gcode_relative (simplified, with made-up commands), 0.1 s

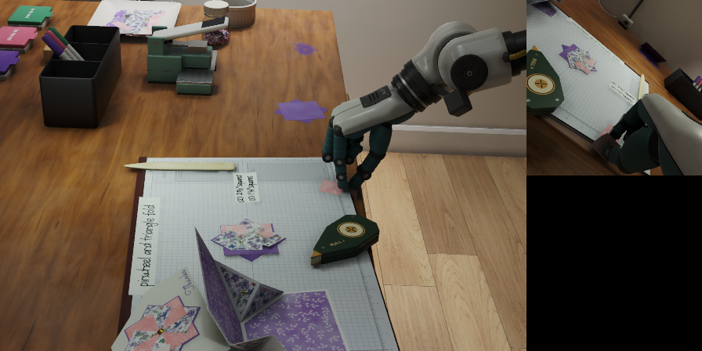R 363 -445 770, 14 1 -99, 99 8 14, 0, tips 15 36 124, 17 52 126, 6 43 74, -10 40 66, -21 39 59. Camera 481 544 1337, 0 -87 -50, -100 -2 3

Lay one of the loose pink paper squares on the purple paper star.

G91 G1 X1.0 Y0.1 Z4.0
M100 (thumb) -0.1 1.5 0.1
M100 (index) 0.4 -1.3 -0.3
